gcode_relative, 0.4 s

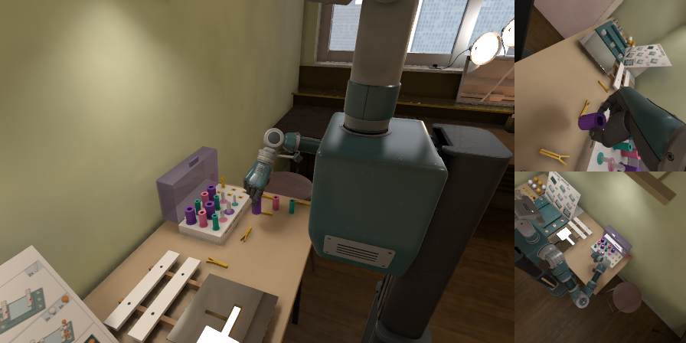R 349 -285 120, 20 -1 -98, 1 100 -1, 18, tips 16 22 124, 15 67 125, 7 45 63, -10 43 56, -22 42 51. Base. Camera 66 455 687, 31 -81 -49, -94 -35 -1

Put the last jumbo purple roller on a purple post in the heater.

G91 G1 X80.6 Y4.2 Z21.1 A0.3 B0.1 C-0.4 S2.8
